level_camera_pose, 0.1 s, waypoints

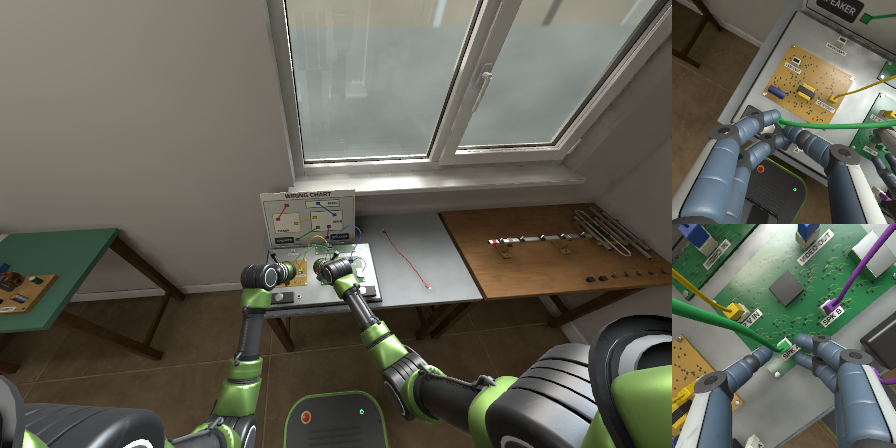R -29 853 470, 11 95 28, 85 6 -53, 24, tips 0 -21 145, 12 20 146, -12 19 146. L -202 761 410, -25 91 33, 86 6 50, 0, tips 0 6 142, 12 -12 147, -12 4 142. Base. Camera 1668, 0 74 67, 100 0 0
R493713367511595528585506447024t500500500i500500500m500500500 L449690352475591533586506550000t500500500i500500500m500500500 B500500500

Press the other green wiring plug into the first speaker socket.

Ri500501500m500501500 L449690352475591533586505550000t500477486i500528486m500511493 B500501500
